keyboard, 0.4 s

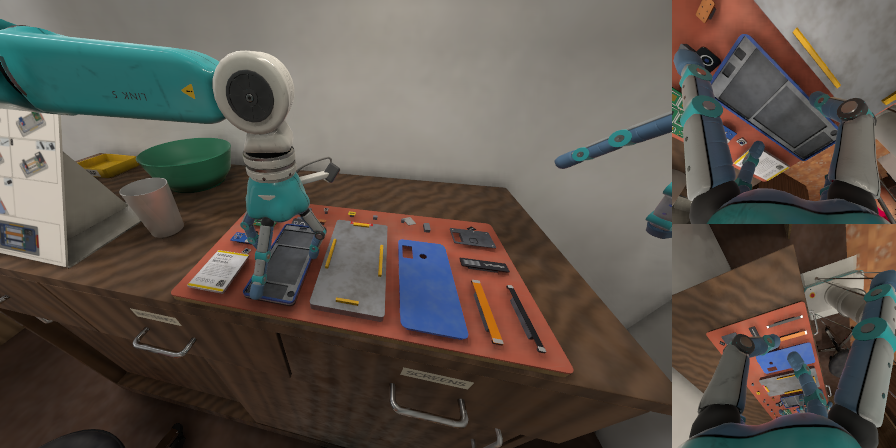R 275 105 144, -1 100 1, -97 0 -26, 16, tips 0 -15 123, 96 0 109, 0 15 123, -96 0 109. L -79 244 261, 0 100 -1, 98 0 -20, 74, tips 0 44 124, 94 0 111, 0 -44 123, -94 0 111. Base. Camera 291, 0 60 80, 100 0 0

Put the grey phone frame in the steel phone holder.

R> x1 L> f7 w1
